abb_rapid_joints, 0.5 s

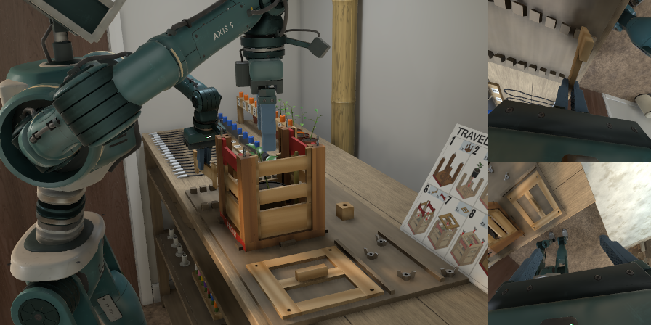R joints 126 56 -97 95 113 -111 43, 422 -299 396, -1 0 -100, 0 -100 0, 110. L joints 103 77 -118 137 79 -92 -5, 277 334 122, -11 24 -97, -91 -42 0, 7. Torso joints 466. Base. Camera 375 -1131 638, 1 94 -33, 100 -3 -4
T_ROB_R: MoveAbsJ [125.8,55.6,-96.8,95.3,113.0,-110.9,42.6], vmax, fine, tool0;
T_ROB_R: g_MoveTo 110.0;
T_ROB_L: MoveAbsJ [103.0,77.2,-118.0,136.8,79.1,-92.4,-5.3], vmax, fine, tool0;
T_ROB_L: g_MoveTo 6.8;
Set_torso [466.0];
Set_base [0.0,0.0,0.0];

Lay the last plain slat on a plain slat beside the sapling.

T_ROB_L: MoveAbsJ [109.7,68.0,-107.4,125.9,101.0,-100.8,18.5], vmax, fine, tool0;
T_ROB_L: g_MoveTo 0.4;
Set_base [0.0,-0.1,0.0];
